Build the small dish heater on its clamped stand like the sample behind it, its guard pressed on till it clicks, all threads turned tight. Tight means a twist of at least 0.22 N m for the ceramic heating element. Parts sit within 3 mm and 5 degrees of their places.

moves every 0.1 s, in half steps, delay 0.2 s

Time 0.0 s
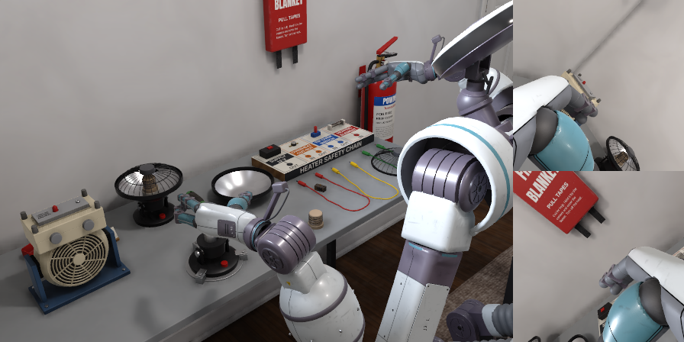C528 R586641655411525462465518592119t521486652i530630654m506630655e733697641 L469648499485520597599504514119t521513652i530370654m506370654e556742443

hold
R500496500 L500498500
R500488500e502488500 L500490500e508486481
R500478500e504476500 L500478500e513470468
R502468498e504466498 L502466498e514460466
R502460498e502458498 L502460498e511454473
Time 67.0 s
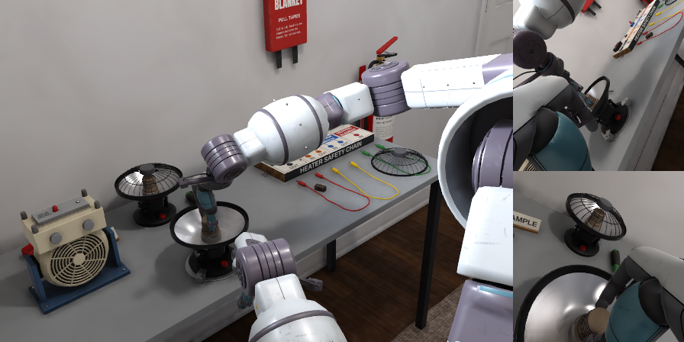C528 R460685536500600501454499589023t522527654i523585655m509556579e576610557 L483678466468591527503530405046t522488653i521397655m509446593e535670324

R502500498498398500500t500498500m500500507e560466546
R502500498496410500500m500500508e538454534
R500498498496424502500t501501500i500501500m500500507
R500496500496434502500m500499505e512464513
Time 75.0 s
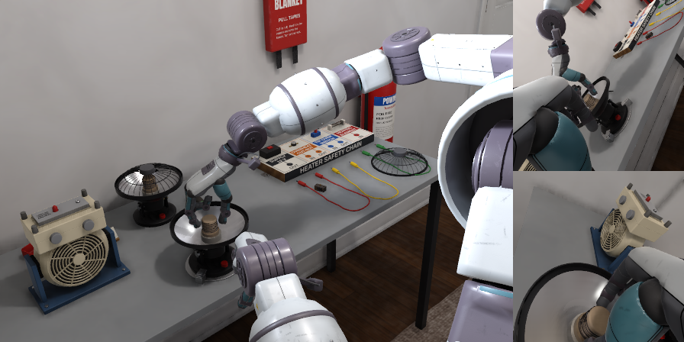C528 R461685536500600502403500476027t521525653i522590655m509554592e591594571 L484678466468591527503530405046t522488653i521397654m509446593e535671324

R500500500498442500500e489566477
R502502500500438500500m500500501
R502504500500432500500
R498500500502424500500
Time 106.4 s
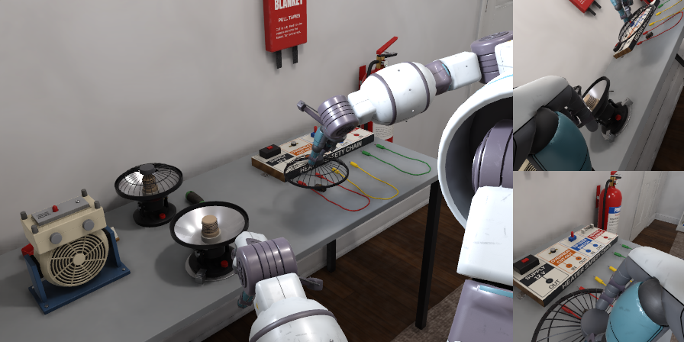C528 R535674596463590524554500584020t521530653i523585654m509555579e651603583 L484677466468591527503530405046t522488653i521397655m509446593e535671325

R415474429498482500500e427502494
R414472431500482500500e422502491
R414472431500484500500e420500489
R415480427500484500500e420502487
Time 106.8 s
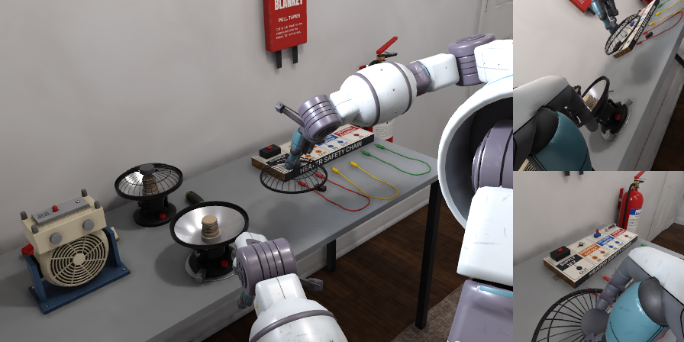C528 R519669583460590520545500589020t521530653i523585654m509555579e635603582 L484678466468591527503530405046t522488653i521397655m509446593e535671324

R413478427500482502500e420500483
R413478429500482502500e419498479
R413482429500484500500e419498475
R413484427498484500500e416498471
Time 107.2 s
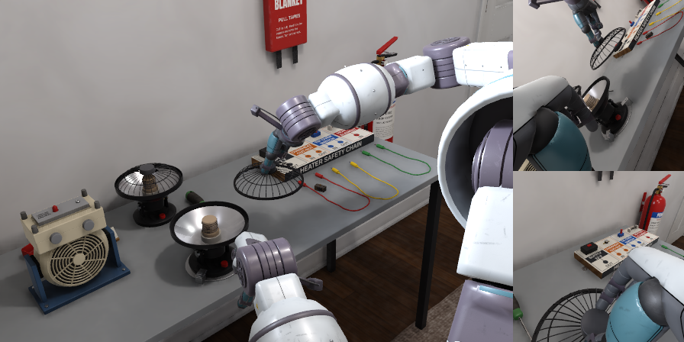C528 R499663567458589515533500594020t521530653i523585654m509555579e618603579 L483678466468591527503530405046t522488653i521397655m509446593e535671325

R411488428498484502500e418500469
R413488427500484502500e420500467
R413486429500484502500e421496463
R416486431500484500500e425496460
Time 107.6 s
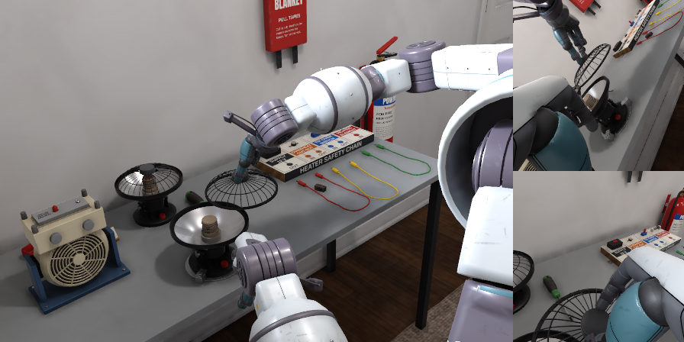C528 R483661553457590510523500597020t521530653i523585654m509555579e601603574 L484678466468591527503530405046t522488653i521397655m509446593e535671325

R424494436500484500500e433500461
R446508454e452506471
R469518475500494502500e476510483
R489516491e493508493
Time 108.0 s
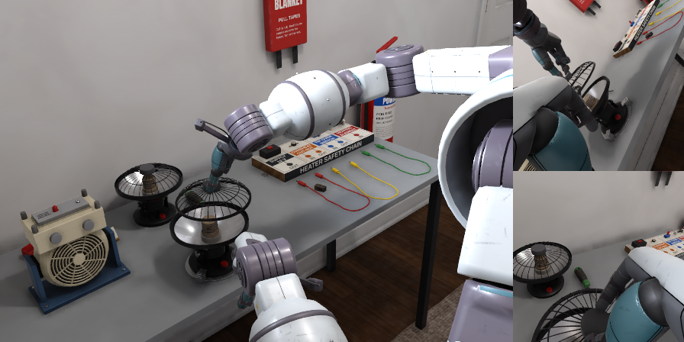C528 R464659538456590505511500599020t521530653i523585654m509555579e585602566 L483678465468591527503530405046t522488653i521397655m509446593e535671325

R498506500
hold
hold
R502514498
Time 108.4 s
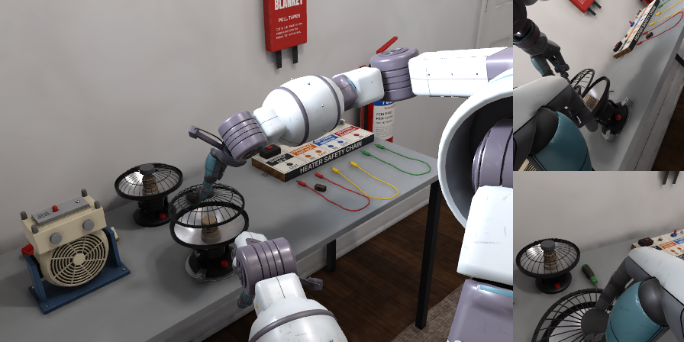C528 R461661536455589504510500600020t521530653i523585654m509555579e582603563 L483677466468591527503530405046t522488653i521397655m509446593e535670324

R502528498
R502540500
R502538500
R502534498e500512496
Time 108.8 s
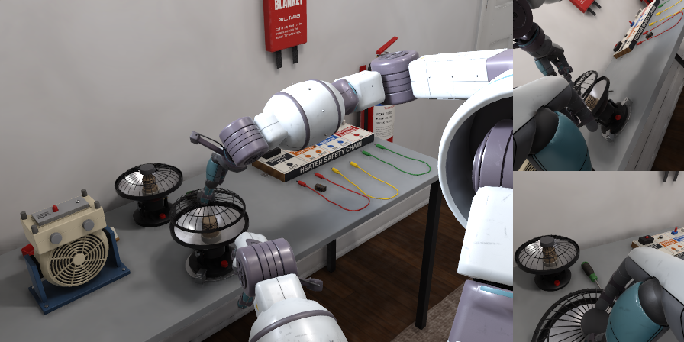C528 R462665535456589504510500600020t521530653i523585654m509555579e582605563 L484678465468591527503530405046t522488653i521397654m509446593e535670324

R502530498
R500522500
R502524500
R500520500
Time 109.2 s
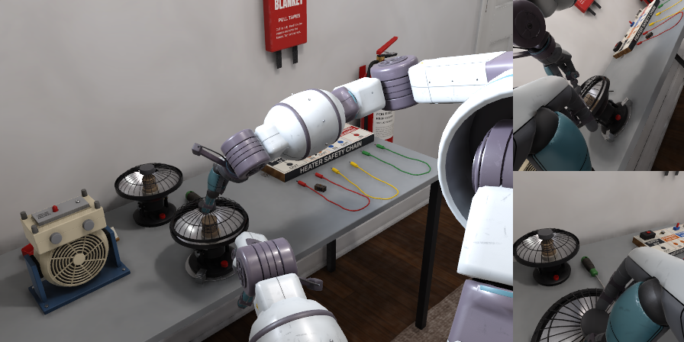C528 R462672535455589504510500600020t521530653i523585654m509555579e582608562 L483677466468591527503530405046t522488653i521397655m509446593e535671324

R500520500
R500524500
R500530500
R500530500
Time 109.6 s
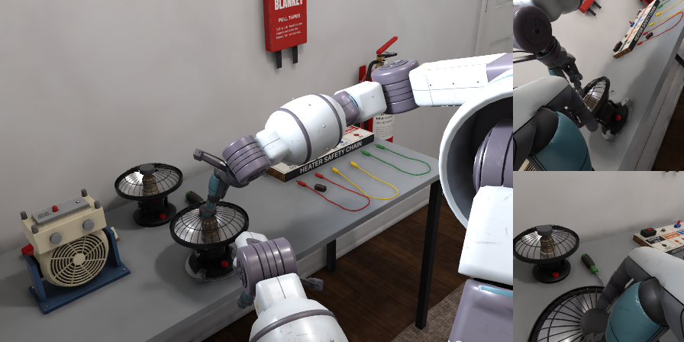C528 R462674535455589504509500600020t521530653i523585654m509555579e583611561 L484677465468591527503530405046t522488653i521397655m509446593e535670324

hold
R498528500
hold
hold
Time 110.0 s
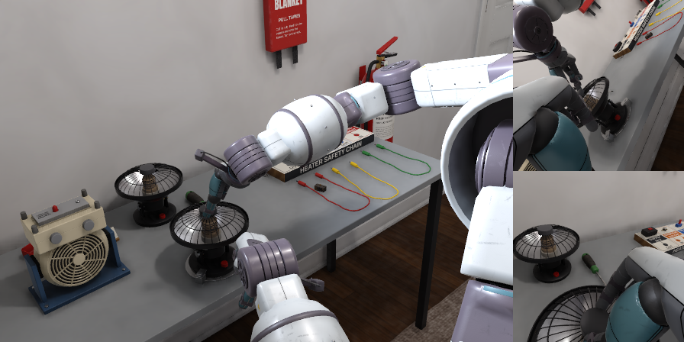C528 R462675535454589504509501600020t522530653i523585654m509555579e583611561 L484678465468591527503530405046t522488653i521397655m509446593e536670324

R498520500e494500497
R498512500e492496497
R498504500
R498496500
hold
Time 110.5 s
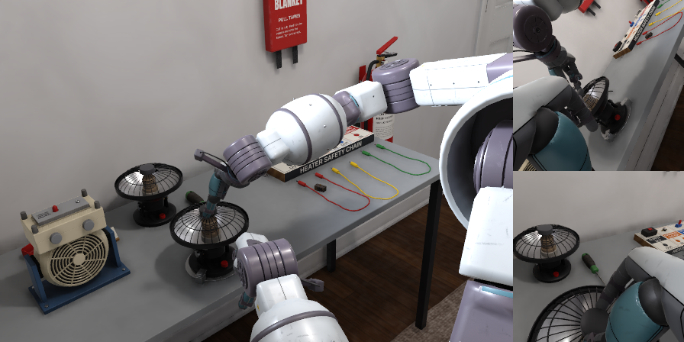C528 R462675535455589504509500600020t522530653i523585654m509555579e583610562 L484678465468591527503530405046t522488653i521397655m509446593e536671324

R500496500
hold
hold
R500498500t503526493i504474492
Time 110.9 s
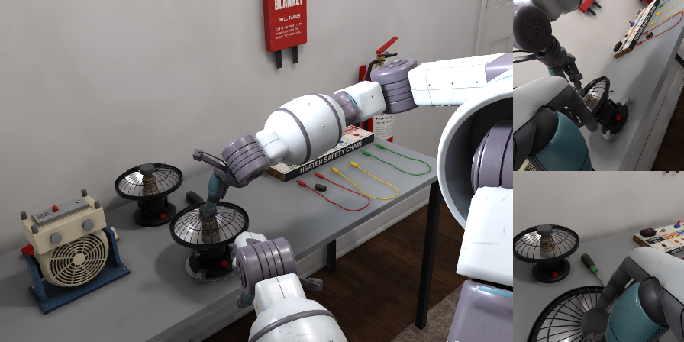C528 R462674535455589504509500600020t521530653i523585654m509555579e582610562 L483677466468591527503530405046t522488653i521397655m509446593e535671324

R500500500t501509498i501491498
Rt500499500i500501500
hold
Ri500501500
R502498498t501500500
R510484499t501498500i500502500
R520462496t501493500i499506500m500499504e510480513
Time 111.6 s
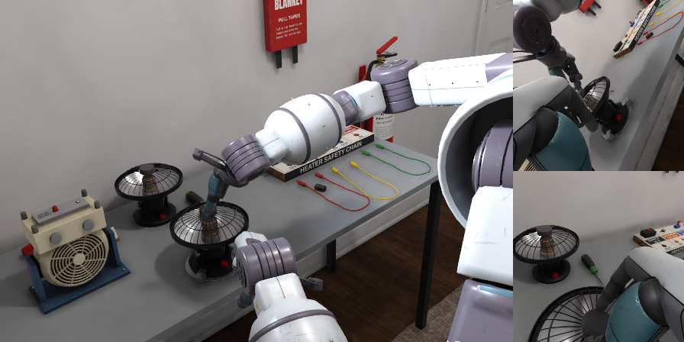C528 R462674535455589504510500600024t521527653i522587655m509555579e582610561 L483677466468591527503530405046t522488653i521397655m509446593e535671324

R525444489t500491500i499510500m500499508e510470515
R523432475t500490500i499511500m500498509e501468512
R508432449t500491500i500511500m500500508e479474496
R493434424i500506500m500500506e457478477
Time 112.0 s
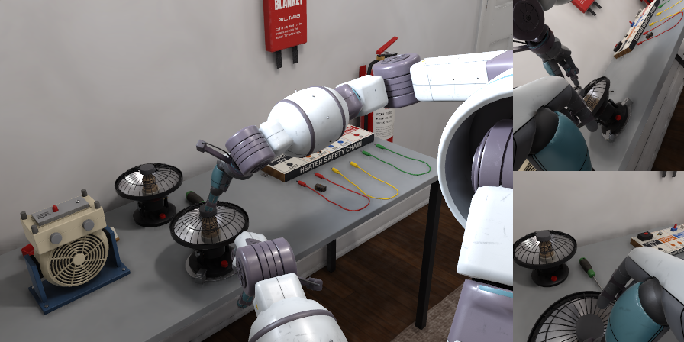C528 R465667534455589504510500600032t521522653i522593655m509554582e584607564 L483677466468591527503530405046t522488653i521397655m509446593e535670324

R482434411i500503500m500501504e444478464
R482440411e441478462
R488456429m500500502e452484467
R491466453
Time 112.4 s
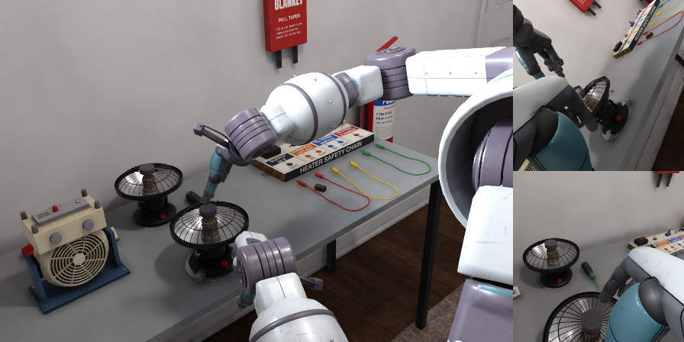C528 R465652521455589504510500600045t521513653i521603655m509554591e578601561 L483677466467590527503530405046t522488653i521397655m509446593e535670325

R496482478
R499498492
hold
hold
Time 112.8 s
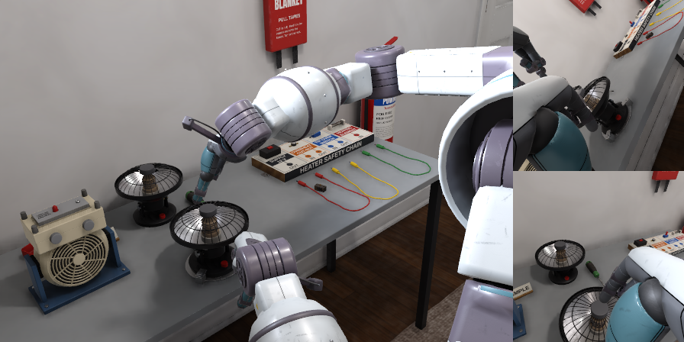C528 R463645510455589504510500600045t522513653i521603655m509554593e570599555 L483677465468591527503530405046t522488653i521397655m509446593e535670324

hold
R500500500
hold
hold
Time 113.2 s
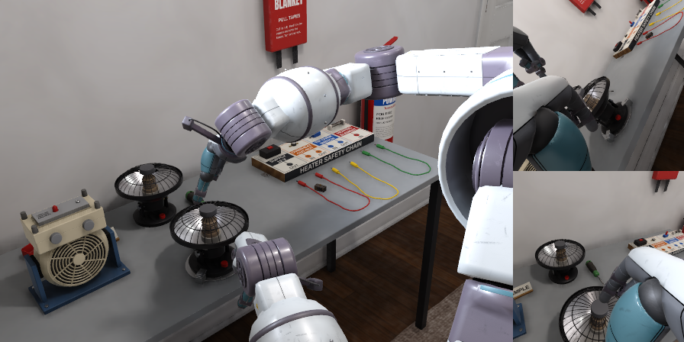C528 R463645510455589504510500600045t522513653i521603655m509554593e570599555 L483678466468591527503530405046t522488653i521397655m509446593e535670324

hold
hold
hold
hold
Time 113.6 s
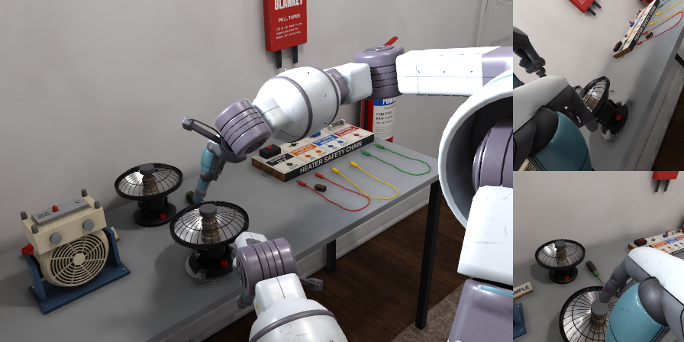C528 R463645510455589504510500600045t522513653i521603655m509554593e570599555 L483678466468591527503530405046t522488653i521397655m509446593e535670324

done
